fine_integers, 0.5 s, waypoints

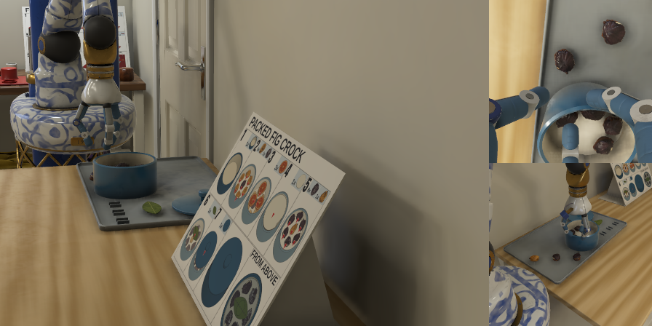R 470 64 906, 0 0 -100, 33 95 0, 41, tips 0 -32 146, 23 13 146, -23 13 147. Base. Camera 2337 -142 1341, -93 27 -25, 28 96 1
47007,6369,90644,5194,30956,-21,4050,0,-3179,14636,2279,1325,14638,-2302,1332,14671,0,0,0

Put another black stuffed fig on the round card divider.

44877,5226,90465,-8843,30173,22,3704,0,-2882,14645,2238,1296,14638,-2263,1261,14633,-9,-12,0
